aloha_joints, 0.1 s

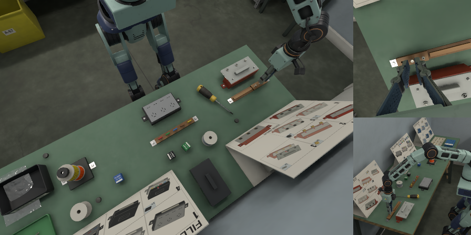R joints -36 65 0 63 0 53 36, 547 377 55, 0 0 -100, 0 -100 0, 16. Torso joints 373. Base. Camera 681 -218 701, -26 21 -94, 52 85 5
[-0.635, 1.131, -0.006, 1.092, 0.005, 0.917, 0.630, 0.12, 0.373, 0.000, 0.000, 0.000]

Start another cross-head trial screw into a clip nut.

[-0.635, 1.143, -0.007, 1.089, 0.006, 0.907, 0.632, 0.12, 0.373, 0.000, 0.000, 0.000]
